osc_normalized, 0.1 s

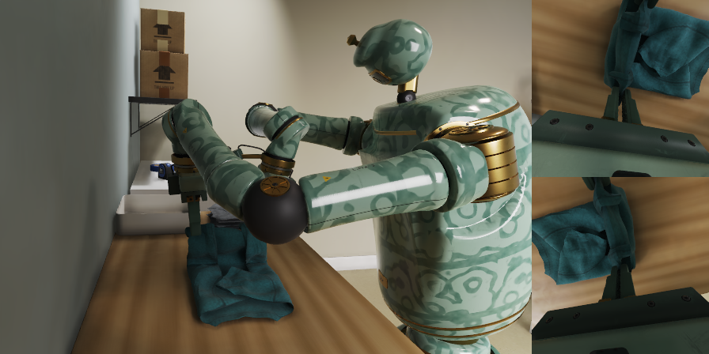R 442 27 102, 20 -5 -98, 20 -98 9, 4. L 572 54 102, -7 -11 -99, -21 97 -9, 8. Base. Camera 467 820 337, -4 -99 -16, -100 3 5

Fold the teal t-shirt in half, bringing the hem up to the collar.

[0.000, 0.002, 0.000, 0.000, 0.000, 0.000, 0.94, 0.000, 0.000, 0.000, 0.000, 0.000, 0.000, 0.85, -0.028, 0.137, 0.002]
